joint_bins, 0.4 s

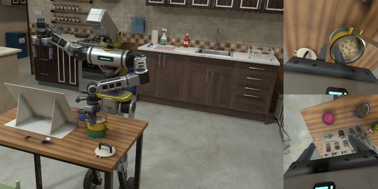R joints -1 110 33 113 -57 109 -145, 300 -356 402, 0 0 -100, 0 100 0, 110. L joints 85 26 -99 83 -93 79 -32, 492 107 100, 0 0 -100, -100 -1 0, 24. Torso joints 462. Base. Camera 1790 800 786, -90 -28 -32, -32 95 6

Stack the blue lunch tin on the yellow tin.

128 128 128 128 128 128 128 255 156 129 145 140 150 160 136 56 128 128 128 128
